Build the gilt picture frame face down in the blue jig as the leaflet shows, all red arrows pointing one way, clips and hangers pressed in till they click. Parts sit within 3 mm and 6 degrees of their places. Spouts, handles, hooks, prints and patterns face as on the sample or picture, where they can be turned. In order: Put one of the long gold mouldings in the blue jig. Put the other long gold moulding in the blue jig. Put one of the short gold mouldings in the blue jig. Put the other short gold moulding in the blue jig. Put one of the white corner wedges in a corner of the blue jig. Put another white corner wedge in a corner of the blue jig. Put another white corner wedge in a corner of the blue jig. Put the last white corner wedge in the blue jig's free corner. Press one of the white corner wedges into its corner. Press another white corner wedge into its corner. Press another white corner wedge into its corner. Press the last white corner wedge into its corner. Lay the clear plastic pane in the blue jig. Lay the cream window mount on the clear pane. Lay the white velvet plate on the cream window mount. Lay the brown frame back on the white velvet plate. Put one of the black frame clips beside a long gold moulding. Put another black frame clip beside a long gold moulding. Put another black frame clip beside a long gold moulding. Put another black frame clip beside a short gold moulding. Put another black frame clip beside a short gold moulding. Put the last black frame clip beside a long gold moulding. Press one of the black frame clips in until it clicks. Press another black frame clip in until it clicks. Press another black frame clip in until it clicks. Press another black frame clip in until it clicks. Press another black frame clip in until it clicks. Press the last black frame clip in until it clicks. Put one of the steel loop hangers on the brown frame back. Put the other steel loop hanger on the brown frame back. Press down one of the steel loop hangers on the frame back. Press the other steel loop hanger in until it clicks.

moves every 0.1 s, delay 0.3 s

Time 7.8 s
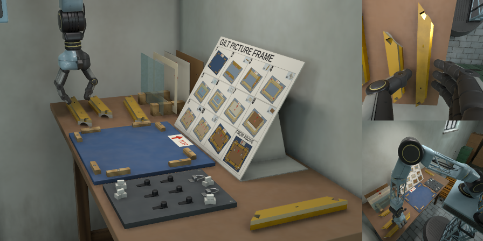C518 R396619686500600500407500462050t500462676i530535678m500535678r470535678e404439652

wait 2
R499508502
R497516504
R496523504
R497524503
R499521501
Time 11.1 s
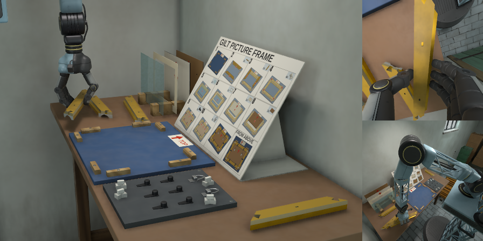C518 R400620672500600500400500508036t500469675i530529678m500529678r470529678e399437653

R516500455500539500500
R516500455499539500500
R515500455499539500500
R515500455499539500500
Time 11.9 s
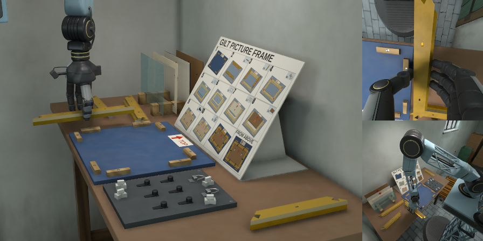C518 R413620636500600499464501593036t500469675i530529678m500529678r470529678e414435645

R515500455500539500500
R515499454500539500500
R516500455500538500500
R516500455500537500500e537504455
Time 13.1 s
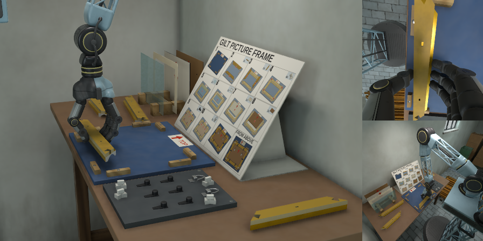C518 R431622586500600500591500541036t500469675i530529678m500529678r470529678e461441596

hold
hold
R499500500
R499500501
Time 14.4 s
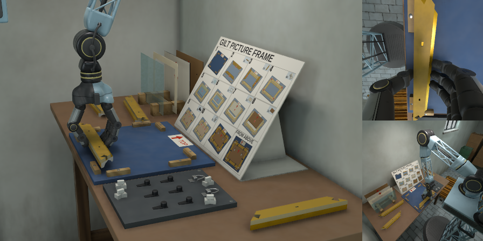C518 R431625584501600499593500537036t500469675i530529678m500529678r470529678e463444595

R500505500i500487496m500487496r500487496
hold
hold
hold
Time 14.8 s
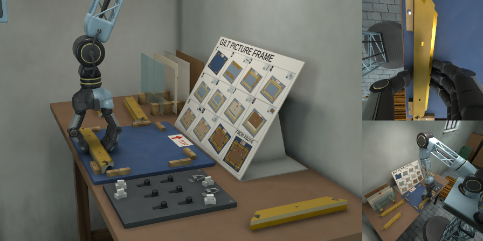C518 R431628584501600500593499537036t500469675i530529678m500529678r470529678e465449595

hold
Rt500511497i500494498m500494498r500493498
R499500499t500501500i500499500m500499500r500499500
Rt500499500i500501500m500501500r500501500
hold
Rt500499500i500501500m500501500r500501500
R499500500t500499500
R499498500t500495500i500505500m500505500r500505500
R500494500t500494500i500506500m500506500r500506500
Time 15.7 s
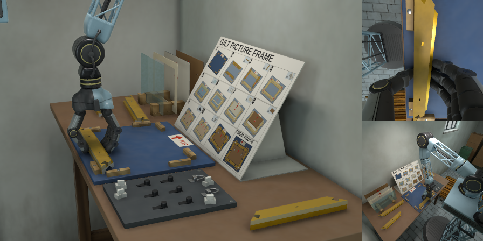C518 R431628584501600500593499537040t500467676i530531678m500531678r470531678e466449595

R500484500t500496500i500504500m500504500
R500475503r500501500
R503471520
R506474540500501499500
R508484557500502499500i500499500
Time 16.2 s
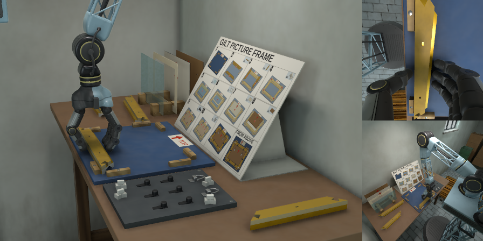C518 R431626584501600500593499537050t500463676i530536678m500536678r470536678e465446594

R509494565501502499500
R511499568501502498500
R511499568
R509499569501502498500
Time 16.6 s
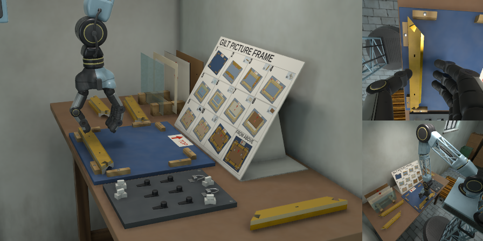C518 R432616597502600500593498536051t500462676i530536678m500536678r470536678e454433603

R509499568
R510499567501502498500
R510499568
R509500569501502498500
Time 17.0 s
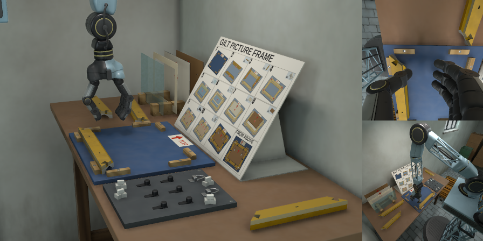C518 R436615625504600501594495533051t500462676i530536678m500536678r470536678e438430622

R510500568501502498500
R510499567501501498500
R510499567501501497500
R509500566
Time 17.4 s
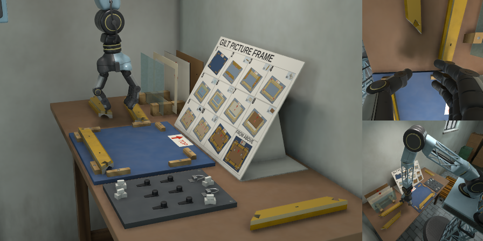C518 R440615653506600502595494531051t500462676i530535678m500536678r470536678e420432639

R509502562501502498500
R507508545
R504513526
R502510510
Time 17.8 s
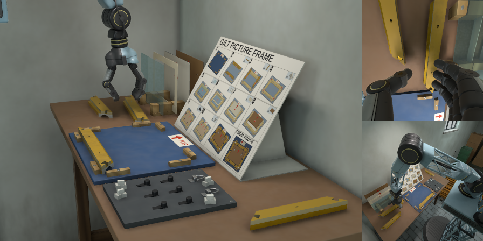C518 R444615680509600502595491529051t500462676i530535678m500536678r470536678e402439653

R501504503501500499500
hold
hold
hold
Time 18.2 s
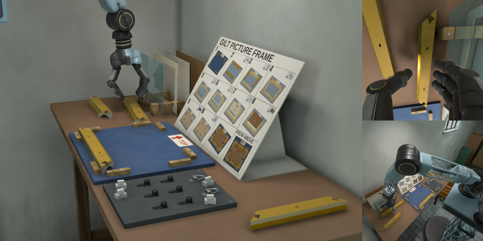C518 R446619694509600502596491527051t500462676i530535678m500536678r470536678e396448659

hold
R501499499
hold
R501500499
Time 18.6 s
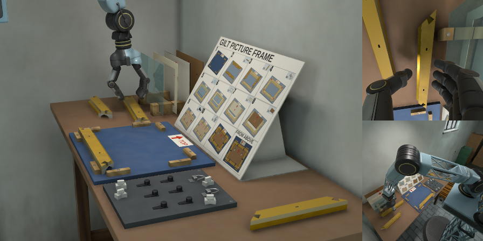C518 R446619694510599503596490527051t500462676i530535678m500536678r470536678e396448659

hold
hold
R503508499
R505516499
R505523499
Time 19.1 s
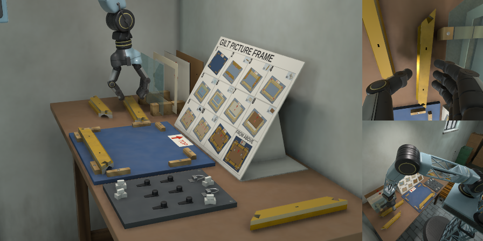C518 R446619694510599503596490527051t500462676i530535678m500536678r470536678e396448658

R503524500
R502521500500500499500
R501516499
R500508500
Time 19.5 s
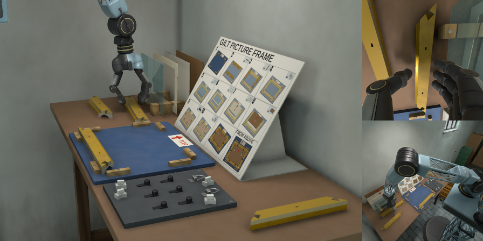C518 R448625694510599503596490527051t500462676i530535678m500536678r470536678e399453659

hold
hold
Rt500502501i500496500m500496500r500496500
Rt500504501i500495500m500495500r500494500
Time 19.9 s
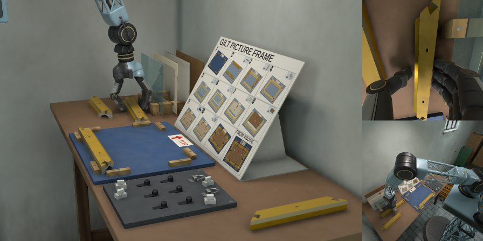C518 R448631694510599502596489527050t500463675i530535678m500536678r470536678e400459660

Ri500495500m500495500r500494500
R501502500t500505500i500495500m500495500r500494500
Rt500506500i500495500m500495500r500494500
Ri500495500m500495500r500494500
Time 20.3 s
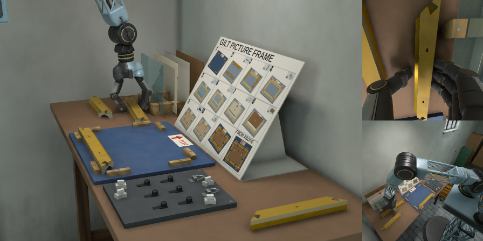C518 R448631694510599502596490528047t500464676i530533678m500533678r470533678e400459660

Rt500501500i500499500m500495500r500499500
Rt500505499i500497499m500498499r500497499
Rt500514496i500493498m500495498r500493498
Rt500522493i500489497m500491497r500489497
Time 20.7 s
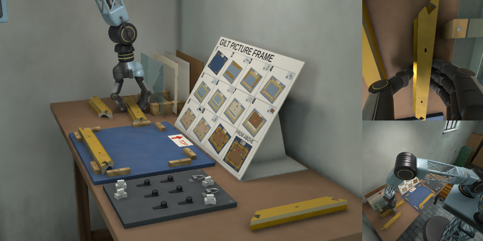C518 R448631694510599502596490528039t500465676i530528679m500528678r470527679e400458660

R500496499t500524492i500488497m500489497r500488496
R499485498r500488496
R499475488r500487496
R501469470500499500500
R506475452500498500500
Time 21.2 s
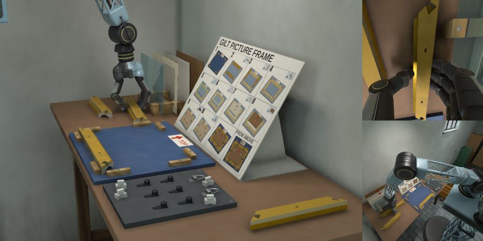C518 R448630693510599502596490527036t500467676i530527678m500527678r470526678e400458660

R511486442500497500500
R514497436499497500500
R517500435499497501500
R518500435499497501500
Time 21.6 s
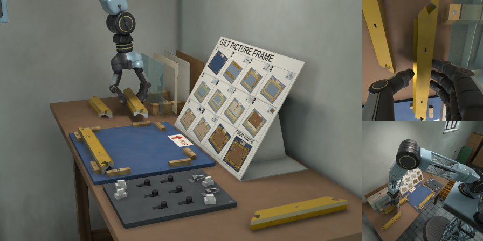C518 R449620680511599503595488529036t500467676i530527678m500527678r470526678e404445654

R521499436500497500500
R521499437500497500500
R523499438
R526499439499499501500
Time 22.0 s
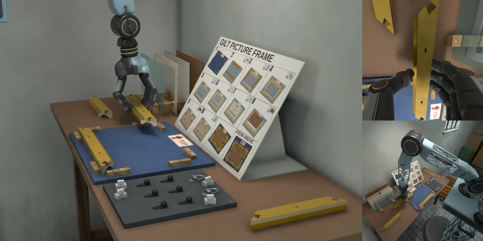C518 R456619654511599503593489534036t500467676i530527678m500527678r470526678e424438640

R529500439499499501500
R531500442
R532500444
R528502454
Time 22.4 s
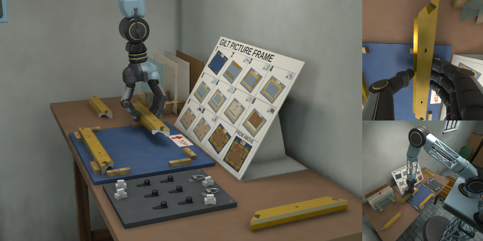C518 R466619629510599503593489536036t500467676i530527678m500527678r470526678e443436621

R520507468
R510509483
R504505494
R501501499
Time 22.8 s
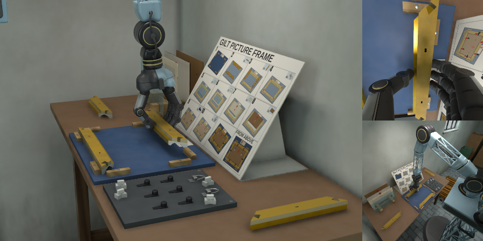C518 R478620608510599503592490537036t500467676i530527678m500527678r470526678e457436601

hold
hold
hold
hold
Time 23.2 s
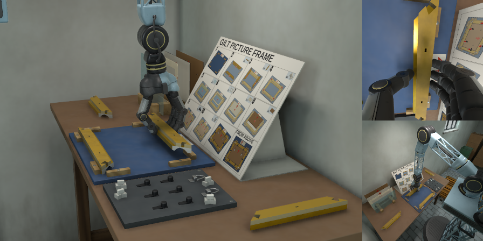C518 R480622606510599503592490537036t500467676i530527678m500527678r470526678e460438597

R499499501
hold
hold
hold
R501505501501499500500
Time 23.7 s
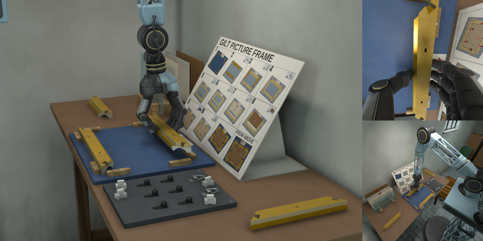C518 R480622606510599503593490537036t500467676i530527678m500527678r470526678e460438597

R502510502502498499500
R501512502
R500510501
R500508501500500500500
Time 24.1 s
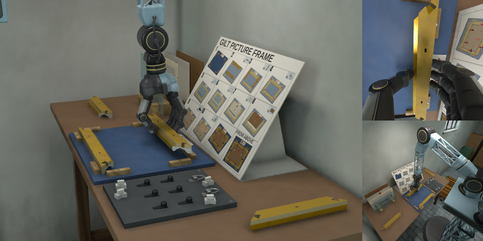C518 R480623606510599504592489537036t500467676i530527678m500527678r470526678e460438597

R500508500
hold
R500502500
hold
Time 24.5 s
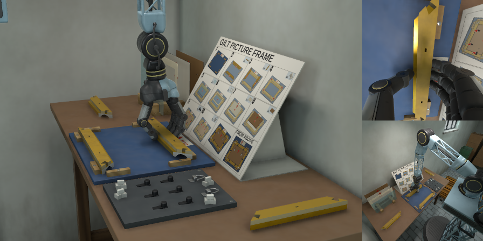C518 R480627607511599505592488538036t500467676i530527678m500527678r470526678e462443596

hold
Rt500517495i500491497m500492497r500491497
R500500500t500506498i500497499m500497499r500497499
Rt500499500i500501500m500501500r500501500
hold
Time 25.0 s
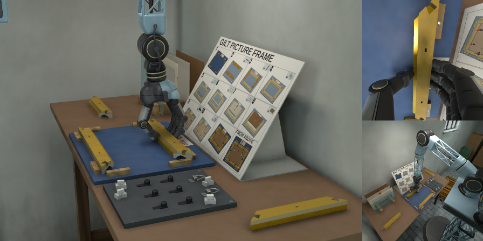C518 R480628607510599505592489538038t500467675i530528678m500528678r470527678e463444597

Rt500499500m500501500
Rt500499500i500501500r500501500
R500498500t500497500i500503500m500503500r500503500
R500495499t500494500i500508500m500507500r500508500
R500485500i500506500m500506500
R498477502r500504500
R490472514t500500501
R480474527500500501500t500502501
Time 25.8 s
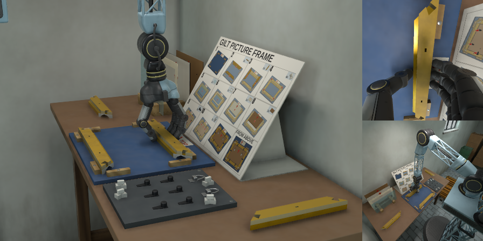C518 R480627607511599505592488538045t500463675i530532679m500532678r470531678e462443596

R472483542499500502500
R466494550
R464500554499500502500
R463501553499499502500
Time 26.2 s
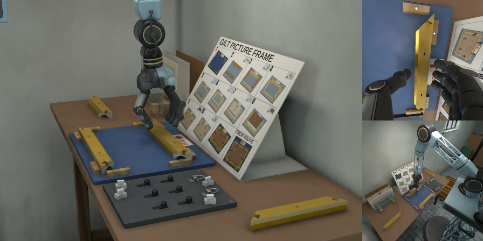C518 R477617612510599505592488538051t500461676i530536679m500535678r470535678e456433600

R463501552499499502500
R463501552
R463501553499500502500
R463500553
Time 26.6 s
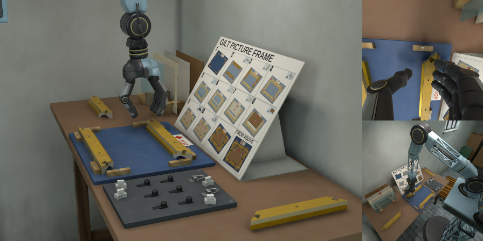C518 R462615632508600504592492538050t500462676i530536679m500535678r470535678e442432619

R463500553500500502500
R463500553500500502500
R464501552499500502500
R463501552e447511533
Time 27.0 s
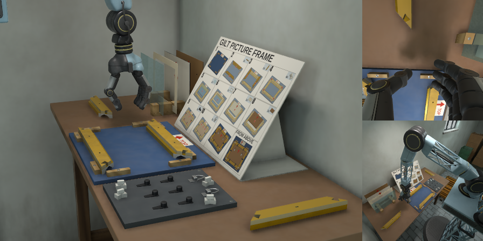C518 R447616654505600502592494539050t500462676i530536679m500535678r470535678e424433637

R463501552499500501500e448511529
R463500553500500502500e452512525
R465501551500500502500e456513521
R467504546
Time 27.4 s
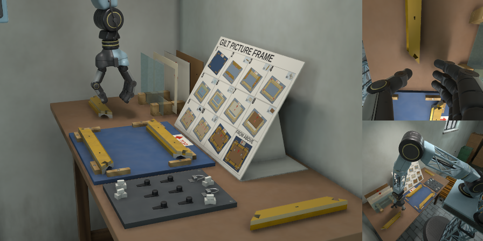C518 R432616675503600501592497538050t500462676i530536679m500535678r470535678e404436651

R476509534500499501500
R487512519
R496510507
hold
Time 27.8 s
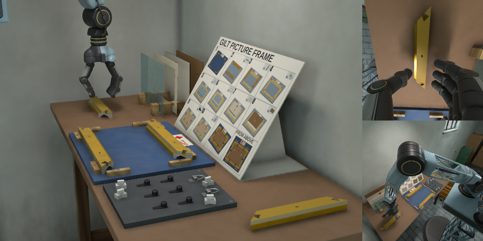C518 R417617696500600500592500538050t500462676i530536679m500535678r470535678e385442660

hold
hold
hold
hold
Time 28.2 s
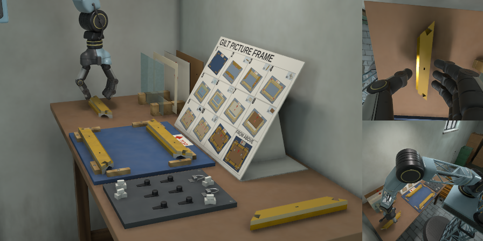C518 R413621701500600500592500539050t500462676i530536679m500535678r470535678e382447662

R501499500
hold
hold
hold
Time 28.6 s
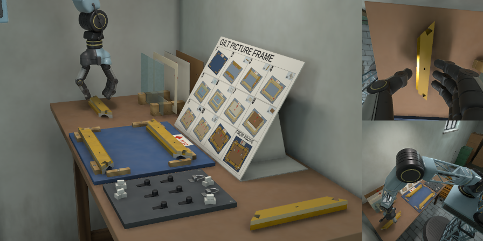C518 R413621701500600500592500539050t500462676i530536679m500535678r470535678e382446662

R501508499
R502517498499500500500
R502523498
R501522499
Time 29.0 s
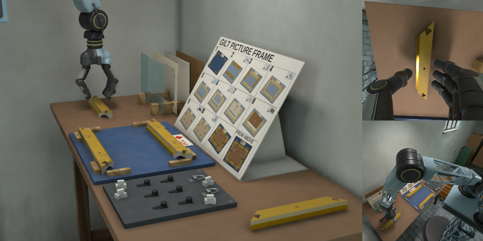C518 R413621701500600500592500539050t500462676i530536679m500535678r470535678e382446662

R500519499
R500515499
R500508500
hold
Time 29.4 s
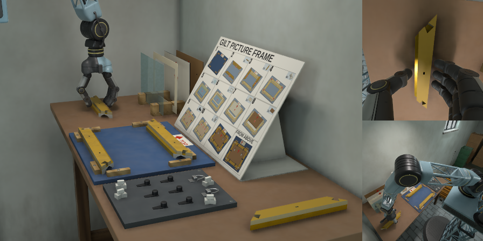C518 R414629700500600499592501539050t500462676i530536679m500535678r470535678e384453664

hold
Rt500502500i500498500m500498500r500498500
Rt500506500i500495500m500495500r500495500
hold
Rt500506500i500495500m500495500r500495500
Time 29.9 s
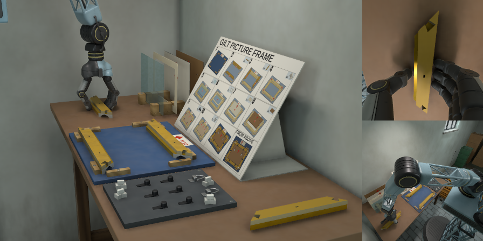C518 R414632700500600499592500539050t500462676i530535678m500535678r470535678e384457665

Rt500506500i500495500m500495500r500495500
Rt500506500i500495500m500495500r500495500
Rt500501500i500499500m500500499r500499500
Rt500510497i500496499m500496499r500496499
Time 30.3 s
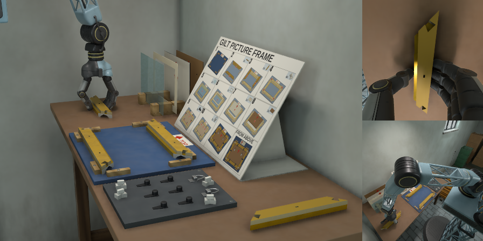C518 R414632700500600499592501539041t500466676i530530678m500530678r470530678e385457664

Rt500518494i500492498m500492498r500492498
Rt500525491i500489496m500488497r500488496
R500500499t500523492i500489497
R502492496500499500500i500488497m500488497
R504484491500495500500
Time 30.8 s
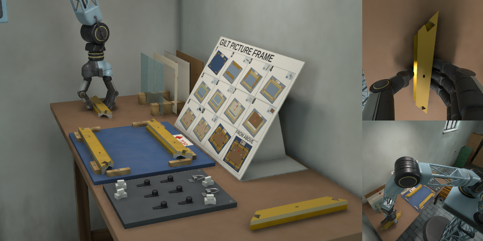C518 R414632700500600499592501539037t500468676i530529678m500528678r470528678e385457664

R510479478500486500500
R514481462500476500500
R520483449500469500500
R522485443499465501500
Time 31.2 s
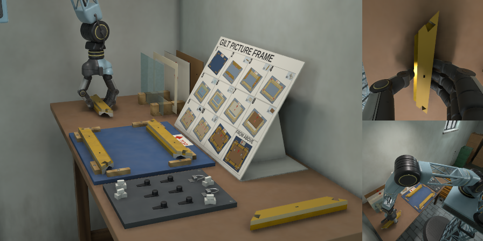C518 R415629699500600499591500541036t500469676i530528678m500528678r470528678e386453663

R523486441499463501500
R522488441499463501500
R523490440500463500500
R523492439499463500500
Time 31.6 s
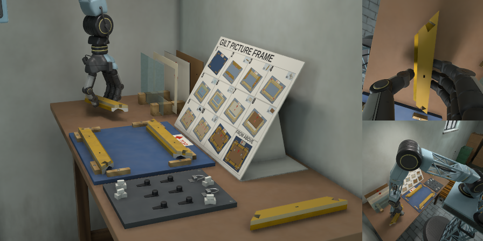C518 R422622680500600500567500574036t500469676i530528678m500528678r470528678e401442654

R523493439499463500500
R523494440499464501500
R521497444499466501500
R519502451499470500500
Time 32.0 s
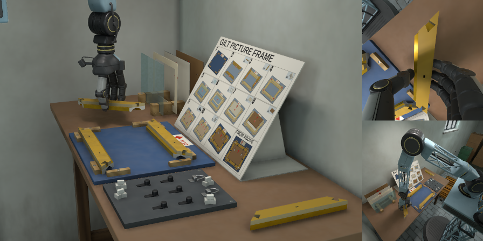C518 R431618656500600500520500598036t500469676i530528678m500528678r470528678e420434640

R512511467500480500500
R507516482500490500500
R503513493
R501505498499499500500
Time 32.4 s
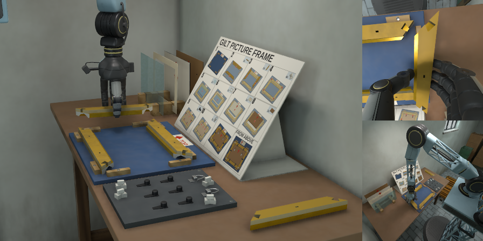C518 R440616634500600500471500596036t500469676i530528678m500528678r470528678e433432628

hold
hold
hold
hold
